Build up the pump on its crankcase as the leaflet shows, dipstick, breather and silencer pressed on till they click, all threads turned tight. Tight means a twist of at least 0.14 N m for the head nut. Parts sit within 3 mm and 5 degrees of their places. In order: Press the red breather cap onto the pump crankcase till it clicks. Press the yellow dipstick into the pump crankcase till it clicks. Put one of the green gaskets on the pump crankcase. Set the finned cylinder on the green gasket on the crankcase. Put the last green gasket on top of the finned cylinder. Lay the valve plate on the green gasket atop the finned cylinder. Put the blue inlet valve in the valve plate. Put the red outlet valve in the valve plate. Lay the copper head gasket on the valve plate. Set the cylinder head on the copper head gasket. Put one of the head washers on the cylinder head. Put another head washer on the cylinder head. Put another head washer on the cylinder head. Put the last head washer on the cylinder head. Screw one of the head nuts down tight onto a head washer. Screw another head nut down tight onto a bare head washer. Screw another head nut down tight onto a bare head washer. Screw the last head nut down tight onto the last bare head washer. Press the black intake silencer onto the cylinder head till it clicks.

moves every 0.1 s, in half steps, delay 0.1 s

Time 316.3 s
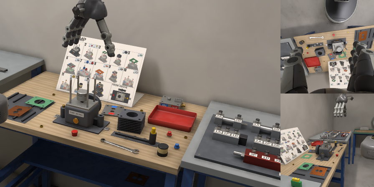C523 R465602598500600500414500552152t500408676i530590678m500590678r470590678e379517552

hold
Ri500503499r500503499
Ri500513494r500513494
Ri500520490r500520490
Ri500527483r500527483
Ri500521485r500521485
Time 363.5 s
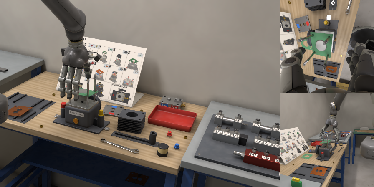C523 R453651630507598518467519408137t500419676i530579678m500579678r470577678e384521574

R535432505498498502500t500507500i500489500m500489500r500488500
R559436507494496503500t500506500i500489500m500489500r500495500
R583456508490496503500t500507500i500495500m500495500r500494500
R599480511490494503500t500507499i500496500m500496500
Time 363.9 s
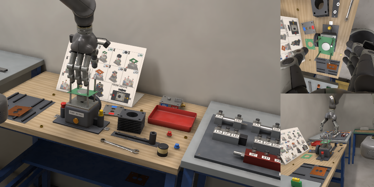C523 R465637631505599514468515406116t500427676i530566678m500566678r470568678e386522577

R603510510490494503500t500500501r500497500
R597540509492494503500t500513502i500490501m500490501r500491501
R587564508494494503500t500504499i500499500m500499500r500499500
R579580507494496501500t500511500i500496500m500496500r500495500
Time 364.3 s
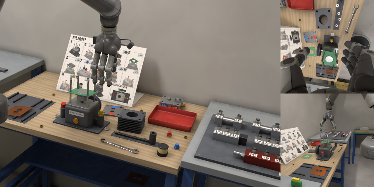C523 R486644633502600508473508404102t500435677i530560679m500560679r470561678e401534594

R575588507494496501500t500498499i500504500m500504500r500504500
R573590507494496501500t500497499i500503500
R571584505494496499500
R565576506496496498500
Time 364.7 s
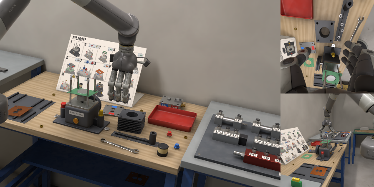C523 R502663635500600502476502403106t500434676i530563679m500564679r470564678e418550606

R549560506498496498500
R532542503498498498500
R518522502
hold
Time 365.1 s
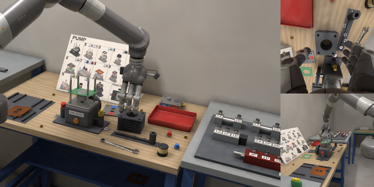C523 R510673636500600500478500403107t500433676i530564679m500564679r470564678e425560609

hold
hold
hold
hold
hold
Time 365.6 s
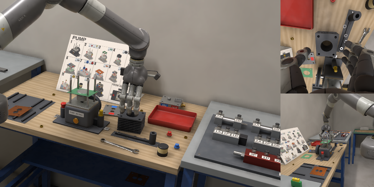C523 R510673636500600500477500403107t500433676i530564679m500564679r470564678e425560609

R500510500
R500522500
R500536500
R500546502
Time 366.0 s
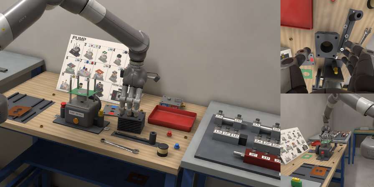C523 R510678636500600500477500403107t500433676i530564679m500564679r470564678e426562610

R500548502
R500542502
R500526500500498500500
R500512500
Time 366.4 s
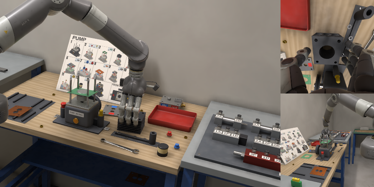C523 R510687636500600500478500402107t500433676i530564679m500564679r470564678e429567612

hold
R500500500
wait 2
Rt500507500i500497500m500497500r500497500
Ri500496500r500496500
Rm500496500r500496500
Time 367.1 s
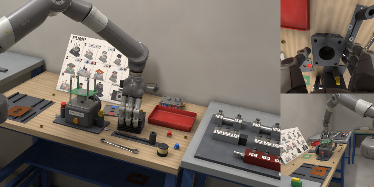C523 R510687636500600500478500402103t500436676i530562678m500563679r470563678e429567612

Rt500502500i500496500m500496500r500496500
Ri500496500m500496500r500496500
Rt500501500i500496500m500496500r500496500
Rt500502500i500496500m500496500r500495500
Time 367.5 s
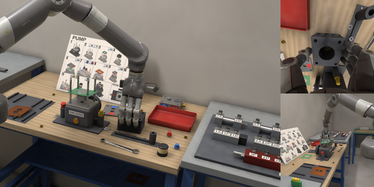C523 R510687636500600500478500402095t500439676i530557678m500558678r470558678e429567612

Rt500503500i500496500m500496500r500495500
Rt500504500i500496500m500496500r500495500
Ri500496500m500496500r500495500
Rt500504500i500495500m500496500r500495500
Rt500499500i500501500m500500499r500501500
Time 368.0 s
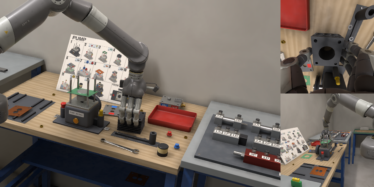C523 R510687636500600500478500402086t500443676i530553678m500552678r470552678e429567612

Rt500510500i500495500m500495500r500495500
Rt500522498i500489499m500490499r500489499
Rt500532495i500484498m500484498r500483498
Ri500484498
Rt500532495i500482498m500482498r500481498
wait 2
R500492500
R500480500
R496452500
R494418501
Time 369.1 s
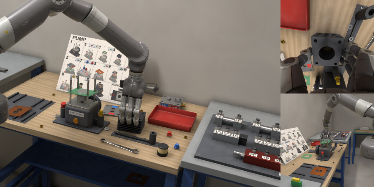C523 R510686636499600500478500402084t500445676i530552678m500552678r470551678e428565611

R482382500500502500500
R470372501
R456374502500504500500
R448380503
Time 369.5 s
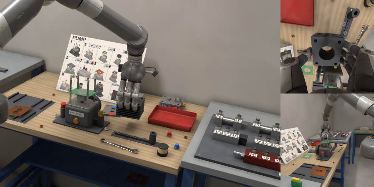C523 R505663636500600500477500403084t500444676i530552678m500552678r470551678e418551607

R444380501500502500500e445434465
R444380501500504502500e444440461
R442384501500504502500e444446461
R436392504500504500500e442450461
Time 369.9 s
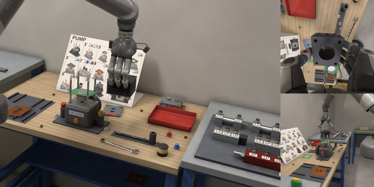C523 R493640636500600500474500403084t500445676i530552678m500552678r470551678e405538599

R422410503500504500500e438450458
R408432503500506502500e437454454
R394460504498506502500e437458450
R390482506498506502500
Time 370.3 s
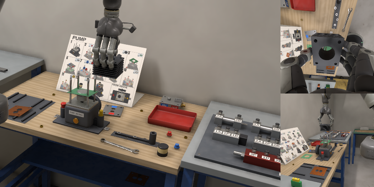C523 R476624637500600501470501405084t500444676i530552678m500552678r470551678e390528588

R402502505500506502500
R426512503500504500500
R458514502
R482510502500502502500
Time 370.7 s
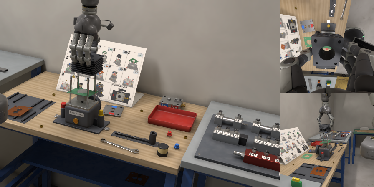C523 R457627638500600500467500406084t500445676i530552678m500552678r470551678e383523581

R494502501
hold
hold
hold
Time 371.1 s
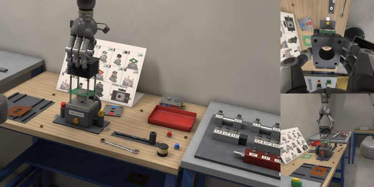C523 R455629638499600500466500406084t500445676i530552678m500552678r470551678e383523581

hold
R500490498
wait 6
R498492498
R498498498
R500504498500500498500
R500506500
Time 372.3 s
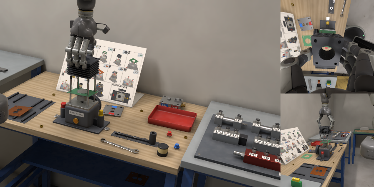C523 R455630638499600500466500406084t500445676i530552678m500552678r470551678e383524581

R498504500
R498500498
hold
hold
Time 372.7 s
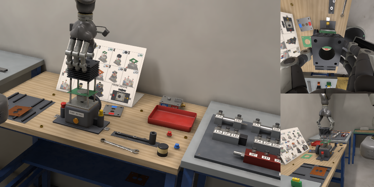C523 R455632638500600500466500406084t500445676i530552678m500552678r470551678e383524582

hold
R500496500
R500502500
R500506498
R500508498
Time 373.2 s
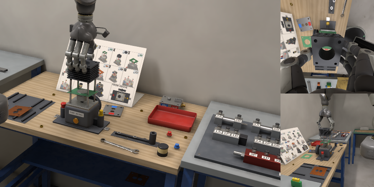C523 R455634638500600500466500406084t500444676i530552678m500552678r470551678e384524583

R500506498
R498502500
hold
hold
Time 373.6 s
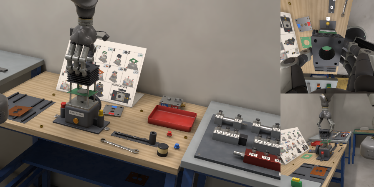C523 R455637638500600500466500406084t500444676i530552678m500552678r470551678e384525585

R500490498
hold
R500492498
R500500498
R498510498
